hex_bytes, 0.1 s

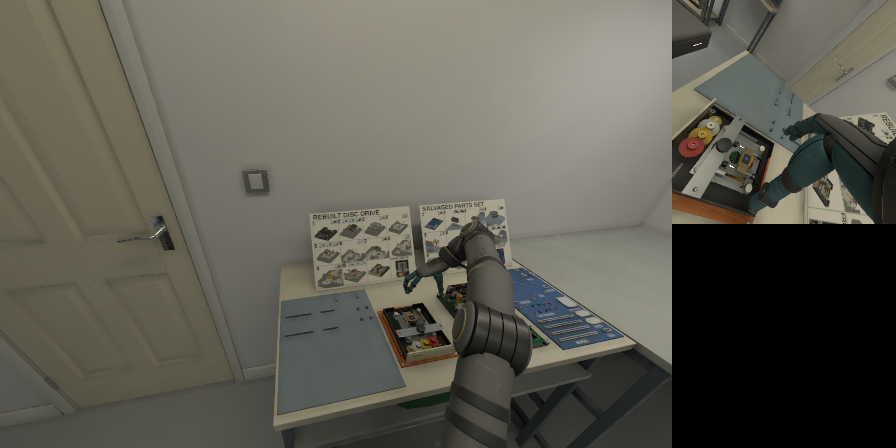R 265 487 508, 0 100 0, -100 0 8, 81, tips 13 -10 103, 18 89 104, 4 90 105. Base. Camera 629, 0 46 89, 100 0 0

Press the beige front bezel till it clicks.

done
